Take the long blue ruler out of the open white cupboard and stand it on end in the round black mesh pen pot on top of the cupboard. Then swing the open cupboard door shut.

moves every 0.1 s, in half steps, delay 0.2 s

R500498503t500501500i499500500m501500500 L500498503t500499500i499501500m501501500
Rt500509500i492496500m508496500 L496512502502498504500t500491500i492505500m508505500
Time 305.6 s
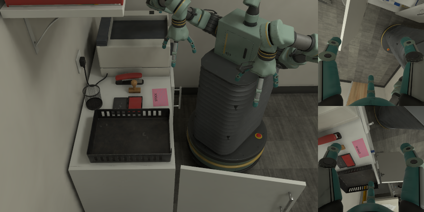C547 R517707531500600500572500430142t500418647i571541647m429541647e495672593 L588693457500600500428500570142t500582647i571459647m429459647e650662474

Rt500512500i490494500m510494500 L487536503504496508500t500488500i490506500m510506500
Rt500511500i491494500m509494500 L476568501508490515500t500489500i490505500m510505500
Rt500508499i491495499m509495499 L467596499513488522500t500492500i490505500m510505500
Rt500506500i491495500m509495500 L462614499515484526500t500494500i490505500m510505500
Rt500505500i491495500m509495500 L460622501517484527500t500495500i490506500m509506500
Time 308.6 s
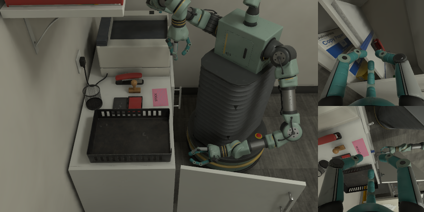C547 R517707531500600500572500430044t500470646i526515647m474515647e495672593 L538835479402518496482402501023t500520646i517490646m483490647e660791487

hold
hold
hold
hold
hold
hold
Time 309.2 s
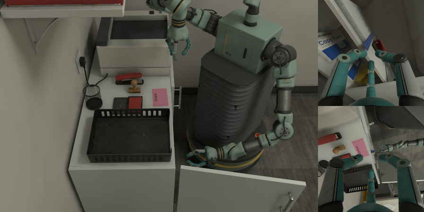C547 R517707531500600500572500430044t500470646i526515647m474515647e495672593 L536841481401512492488401499024t500520646i517490646m483490647e654797495

R502496504
L500494500
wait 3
L486510498
L467526496
L441540493
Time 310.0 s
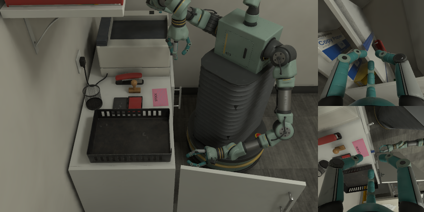C547 R517707531500600500572500430044t500470646i526515647m474515647e495672593 L536841481401512492488401499024t500520646i517490646m483490647e654797495

L425544493
L420532493
L427516497500500500500
R503496503 L440504497
L452498499
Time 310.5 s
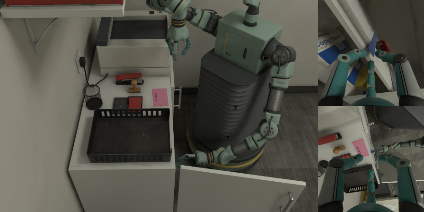C547 R517707531500600500572500430044t500470646i526515647m474515647e495672593 L522849480401512492488401499024t500520646i517490646m483490647e636798496

L462496499
L472496500
L484498500
hold
hold
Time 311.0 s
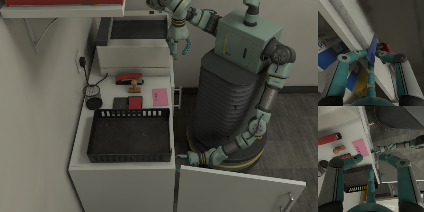C547 R517706531500600500572500430044t500470646i526515647m474515647e495672593 L512850479401512492488401499024t500520646i517490646m483490647e622796498

hold
Lt500496500i497502500m504502500
L502496501t500495500i496502500
Lt500495500i496502500m505503500
Lt500495500i496503500m505503500
Lt500495500i496503500m505503500
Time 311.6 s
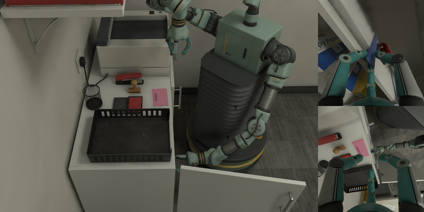C547 R517706531500600500572500430044t500470646i526515647m474515647e495672593 L512850479401512492488401499017t500516646i514492647m486492647e621796499

Lt500495500i496503500m505503500
Lt500495500i495503500m505503500
Lt500501500i495503500m505503500
Lt500501499i494503499m506504499
Lt500497499i497502498m503503498
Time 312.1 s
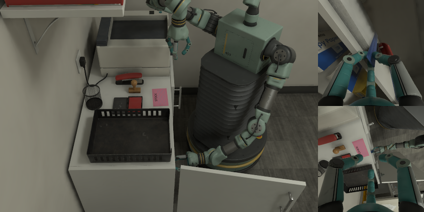C547 R517706531500600500572500430044t500470646i526515647m474515647e495672593 L512850479401512492488401499006t500511647i510494647m491494648e621796499

Lt500484493i485509489m516510488
Lt500474485i473516476m528516475
R503498500 L502494501t500468477i466520465m535521464
R509496492497498503500 L509482502500500503500t500470478
R517494483493498505500 L517466501499500504500i467520467
